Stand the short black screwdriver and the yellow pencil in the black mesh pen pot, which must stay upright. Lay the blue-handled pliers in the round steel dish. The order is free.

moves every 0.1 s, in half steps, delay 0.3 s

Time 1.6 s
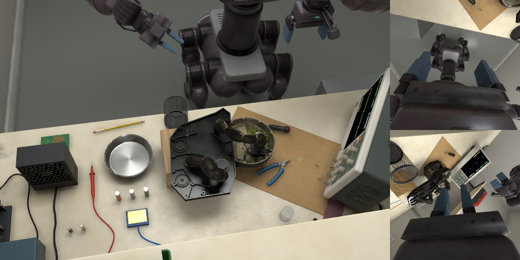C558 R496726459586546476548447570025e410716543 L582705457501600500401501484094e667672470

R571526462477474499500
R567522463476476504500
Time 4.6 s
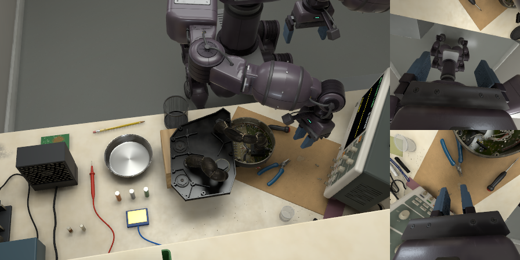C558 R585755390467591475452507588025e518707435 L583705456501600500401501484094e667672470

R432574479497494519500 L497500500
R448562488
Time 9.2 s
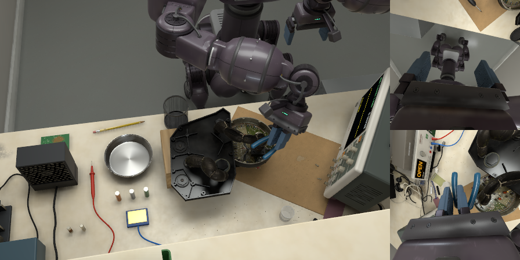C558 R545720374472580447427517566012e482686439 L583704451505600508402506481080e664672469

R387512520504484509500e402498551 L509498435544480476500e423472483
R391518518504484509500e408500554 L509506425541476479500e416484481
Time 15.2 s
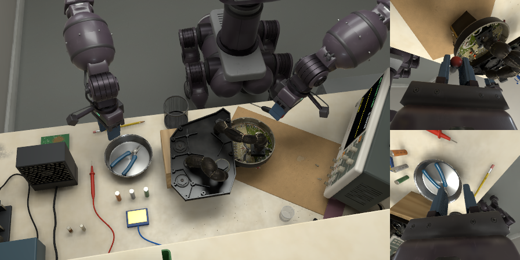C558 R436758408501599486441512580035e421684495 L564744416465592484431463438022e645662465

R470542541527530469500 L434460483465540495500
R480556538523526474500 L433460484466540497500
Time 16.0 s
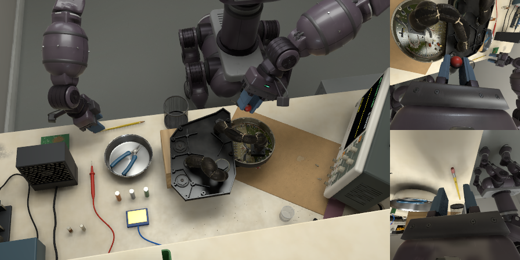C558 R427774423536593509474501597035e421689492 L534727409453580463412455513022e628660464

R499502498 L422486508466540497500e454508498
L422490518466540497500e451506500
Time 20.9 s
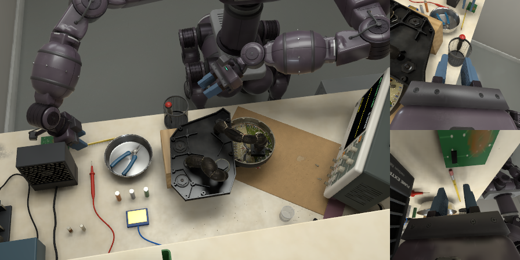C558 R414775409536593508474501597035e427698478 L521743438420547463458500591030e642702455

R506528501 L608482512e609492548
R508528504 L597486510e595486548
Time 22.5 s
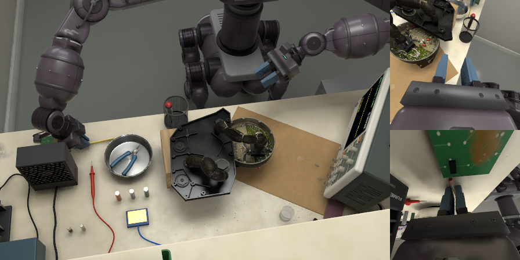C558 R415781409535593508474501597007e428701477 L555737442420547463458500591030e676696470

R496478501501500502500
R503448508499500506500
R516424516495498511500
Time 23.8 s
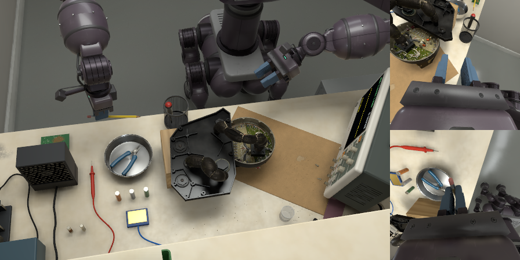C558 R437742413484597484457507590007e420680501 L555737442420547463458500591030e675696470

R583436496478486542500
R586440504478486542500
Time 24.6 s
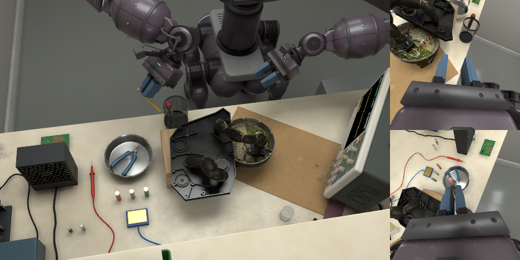C558 R473718416440565453439501579007e428681482 L555737442420547463458500591030e675696470

R512510506
R504504502
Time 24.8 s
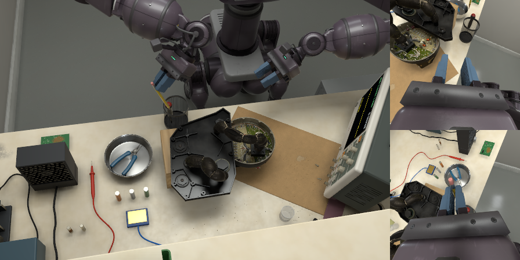C558 R480719419439562452438501579007e430682478 L555737442420547463458500591030e675696470

hold
hold
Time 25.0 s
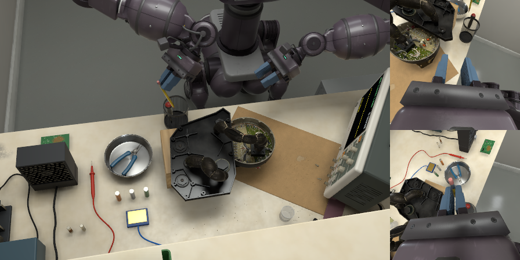C558 R481720420438562452439500579007e431682477 L555737442420547463458500591030e675696470

R504514502
R508532504
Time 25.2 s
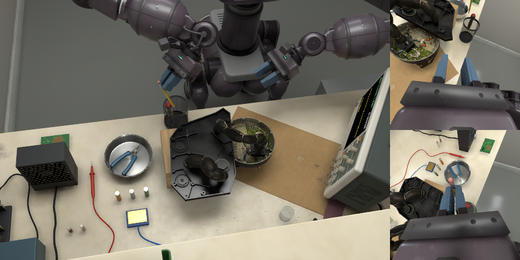C558 R481720420439562452439500579007e431682476 L555737442420547463458500591030e675696470

R513556508502500499500
R516576513
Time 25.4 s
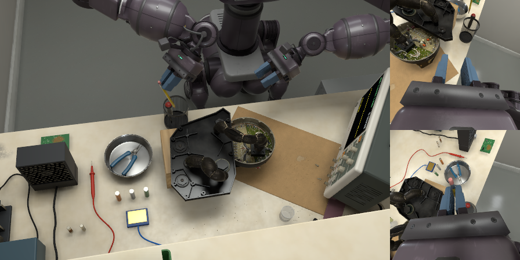C558 R481720420439563452439500579007e431682476 L555737442420547463458500591030e675696470

R519584516502500499500e518526470
R521584517e517526469
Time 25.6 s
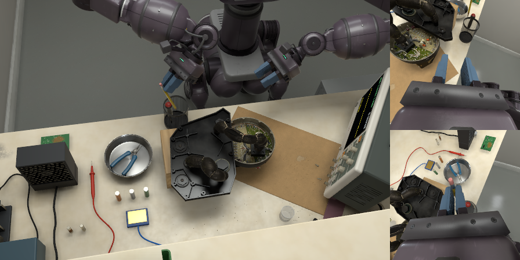C558 R482726421439563452439500579007e432684474 L555737442420547463458500591030e675696470

R519572513
R514562512
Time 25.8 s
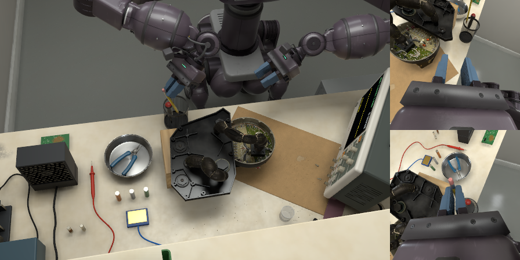C558 R484735422438563452439500579007e434687471 L554737442420547463458500591030e675696470

R510546510
R510534508
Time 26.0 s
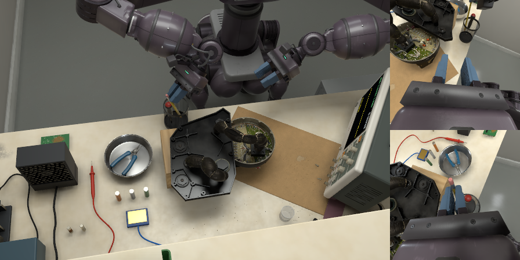C558 R487743423439563452439500579007e436690468 L555737442420547463458500591030e675696470

R507522503
R503512500500500500517
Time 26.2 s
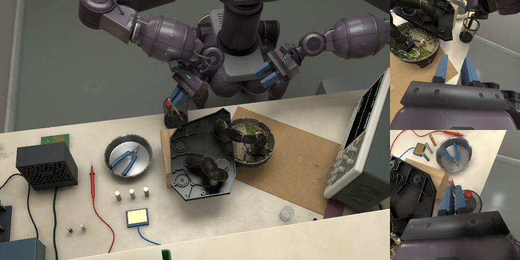C558 R487748425439563452439500579007e437693466 L554737442420547463458500591030e675696470

hold
R501500502
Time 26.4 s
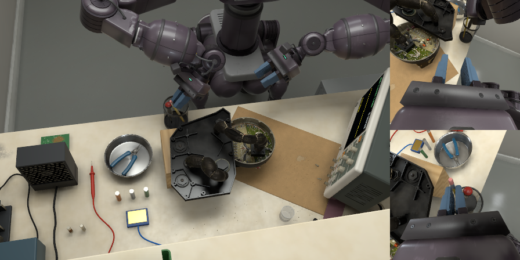C558 R488751425438563452439500579007e437694465 L555737442420547463458500591030e675696470

hold
R500502500
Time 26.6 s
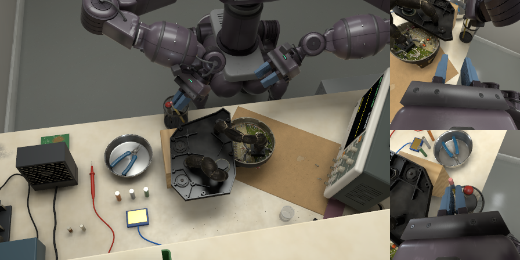C558 R488751425438563452439500579007e438695465 L555737442420547463458500591030e675696470

hold
hold
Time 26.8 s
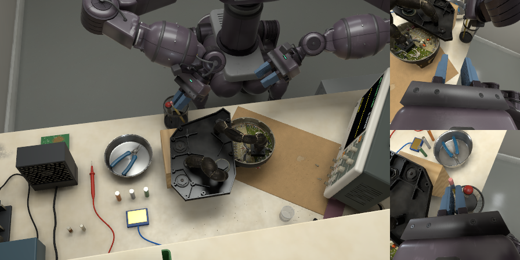C558 R489751425438563452439500579007e438695465 L555737442420547463458500591030e675696470

hold
hold
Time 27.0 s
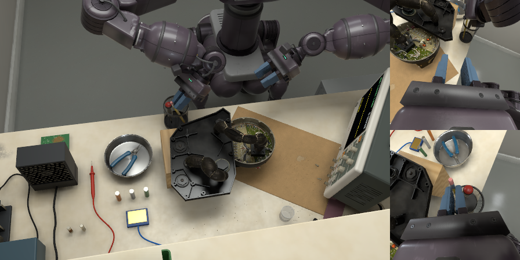C558 R488751425438563452439500579013e438695465 L555737442420547463458500591030e675696470

hold
hold
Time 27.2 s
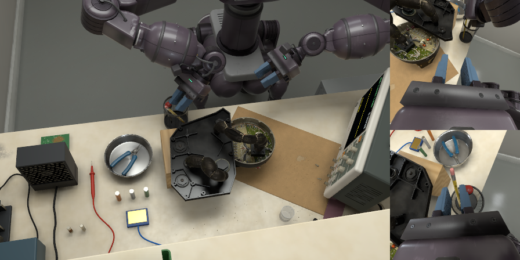C558 R488751425438563452439500579024e438695465 L555737442420547463458500591030e675696470

hold
hold
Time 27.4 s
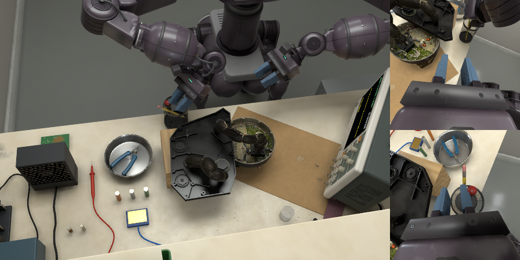C558 R488751425438563452439500579024e438695465 L555737442420547463458500591030e675696470

hold
hold
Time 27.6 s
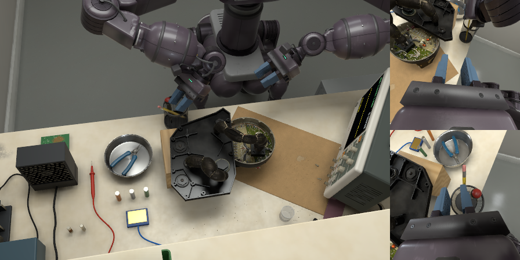C558 R488751425438563452439500579024e438695465 L555737442420547463458500591030e675696470

hold
hold
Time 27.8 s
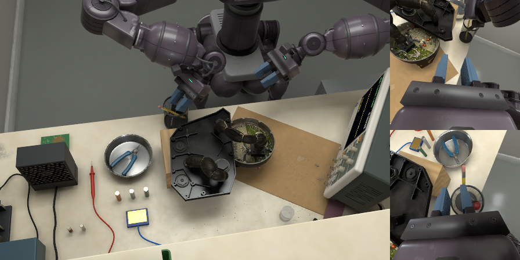C558 R488751425438563452439500579024e438695465 L555737442420547463458500591030e675696470

R505492504
R510482508
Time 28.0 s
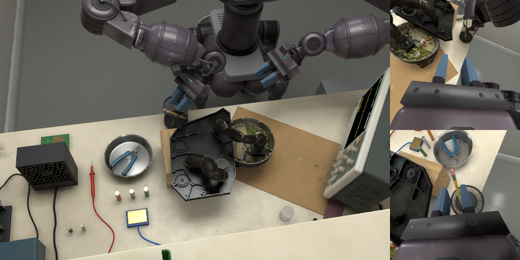C558 R488751425438563452439500579024e438695465 L555737442420547463458500591030e675696470

R522456514
R530430515
R529406507e514456495
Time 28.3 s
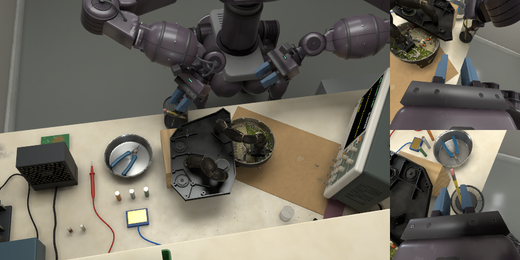C558 R489749426439563452439500579024e438694465 L555737442420547463458500591030e675696470

R522396497e516434501
R513398491e510428510
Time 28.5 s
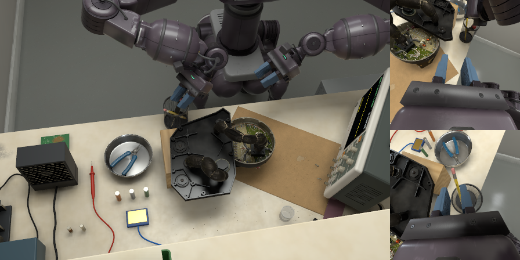C558 R492745427439563452439500579024e439692464 L554737442420547463458500591030e675696470

R505408494e507434517
R501434494e503456515
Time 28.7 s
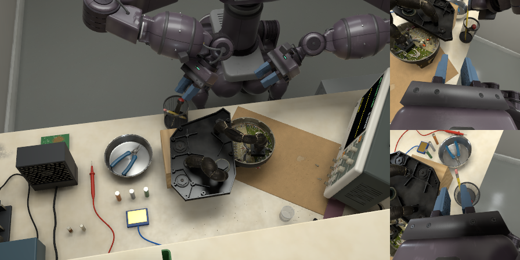C558 R495735427439563452438500579024e441685464 L555737442420547463458500591030e675696470

R500458497e502470510
R500482497e501486504
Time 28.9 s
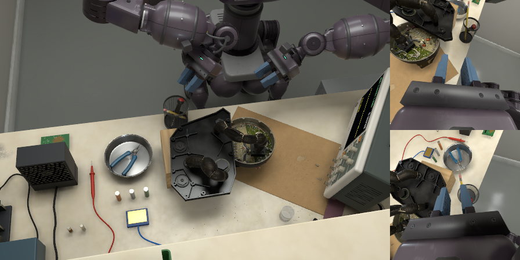C558 R496722427439564452439500579024e441678465 L555737442420547463458500591030e675696470

Re498498501
hold
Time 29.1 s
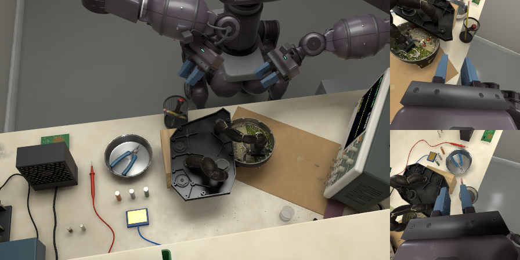C558 R496717427439564452438500579024e441675467 L555737442420547463458500591030e675696470

hold
hold
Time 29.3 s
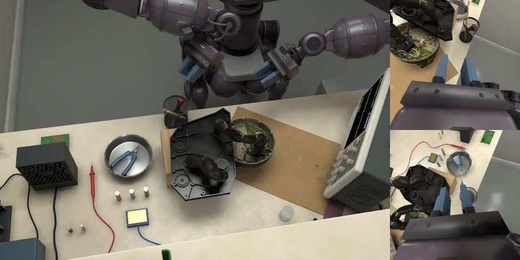C558 R496716426439564452438500579024e441675467 L555738442420547463458500591030e675696470

R500502500
hold
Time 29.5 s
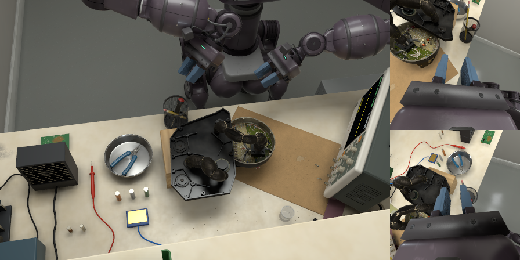C558 R496716426439564452439501579024e441675467 L554737442420547463458500591030e675696470

hold
hold
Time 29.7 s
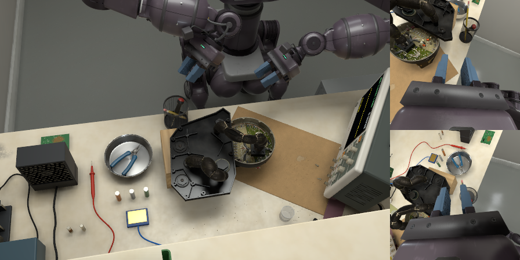C558 R496717426439564452439500579024e441675467 L555737442420547463458500591030e675696470

hold
hold
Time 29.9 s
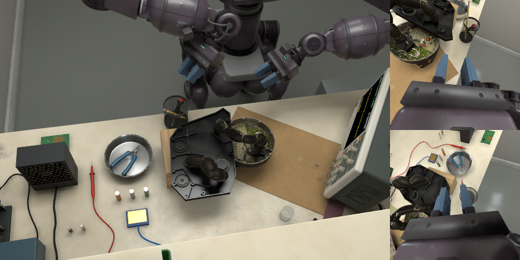C558 R496716426439564452439500579024e441675467 L555737442420547463458500591030e675696470

hold
hold
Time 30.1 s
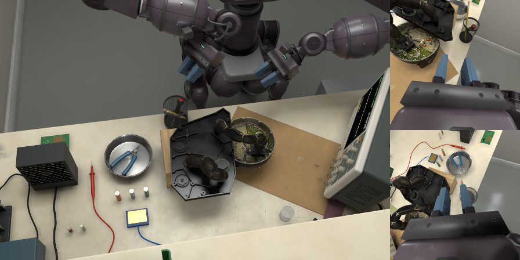C558 R496716426439564452439500579024e441675467 L555737442420547463458500591030e675696470

hold
hold
